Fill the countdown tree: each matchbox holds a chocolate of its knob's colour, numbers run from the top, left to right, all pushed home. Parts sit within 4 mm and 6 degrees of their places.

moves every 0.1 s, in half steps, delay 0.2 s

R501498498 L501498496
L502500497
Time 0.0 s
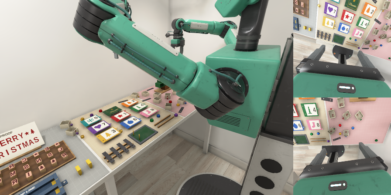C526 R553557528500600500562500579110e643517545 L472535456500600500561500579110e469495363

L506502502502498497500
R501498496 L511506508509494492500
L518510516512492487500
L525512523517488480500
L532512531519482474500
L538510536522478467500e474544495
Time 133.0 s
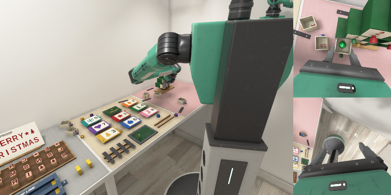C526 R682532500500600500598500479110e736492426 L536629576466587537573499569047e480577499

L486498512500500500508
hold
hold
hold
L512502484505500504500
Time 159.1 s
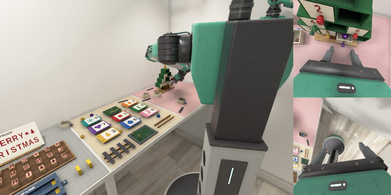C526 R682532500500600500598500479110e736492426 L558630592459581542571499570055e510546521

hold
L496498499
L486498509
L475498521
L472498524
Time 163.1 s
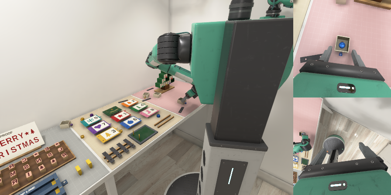C526 R682532500500600500598500479110e736492426 L569641525457579544572501570066e510557519

L497508500
hold
hold
L497498498501500498478
hold
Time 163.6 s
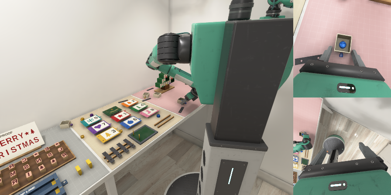C526 R682532500500600500598500479110e736492426 L568645526457579544572501569066e511559518

L498500499
hold
hold
hold
L498482499
L497460500
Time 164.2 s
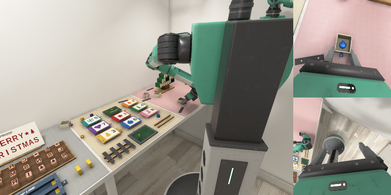C526 R682532500500600500598500479110e736492426 L568645526457579544572500569047e511559518

L497432510e487460511
L497414525e486448512
L496424556e485446511
L496446586e487456508
L494460602e491462506
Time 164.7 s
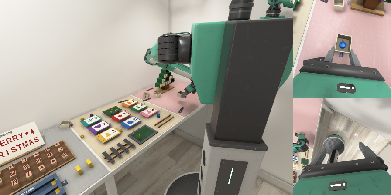C526 R682532500500600500598500479110e736492426 L568630530458579544572500569047e508551520

L495464605e498464506
L495464605
L494462602
L494462602e511476505
L493464604e520476507
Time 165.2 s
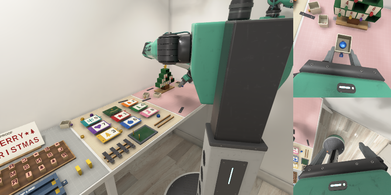C526 R682532500500600500598500479110e736492426 L567618561457579544572500570047e505540522

L487468602
L478472593
L475482568
L474492538502500501500
L484498515
